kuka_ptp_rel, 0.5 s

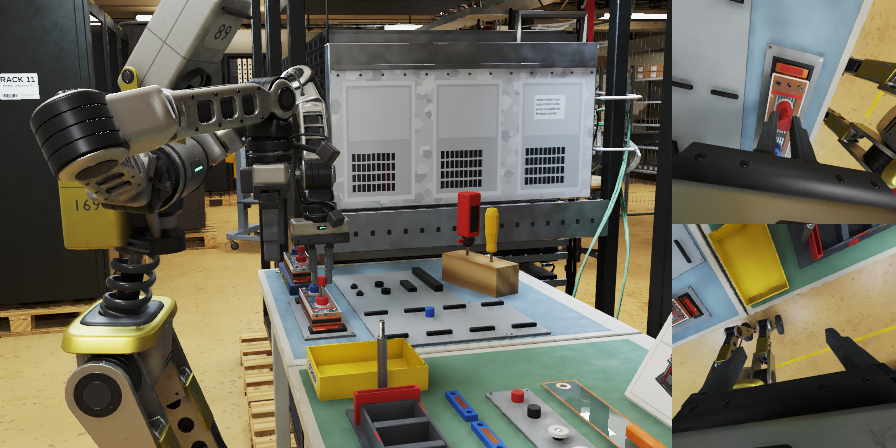R joints -8 105 32 134 -63 96 -129, 273 -297 231, 0 0 -100, 0 -100 0, 110. L joints 123 11 -127 116 -69 52 5, 340 34 91, 1 0 -100, -99 -15 -1, 17. Torso joints 431. Base. Camera 339 -1243 424, 3 98 -17, 100 -3 -2

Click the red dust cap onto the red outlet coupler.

R: PTP_REL {A1 0.04, A2 0.10, A3 0.08, A4 -0.06, A5 0.15, A6 0.04, A7 -0.01}
L: PTP_REL {A1 -1.49, A2 -1.06, A3 -1.51, A4 -0.27, A5 -1.95, A6 -1.82, A7 1.15}
L: GRIP(0.0)
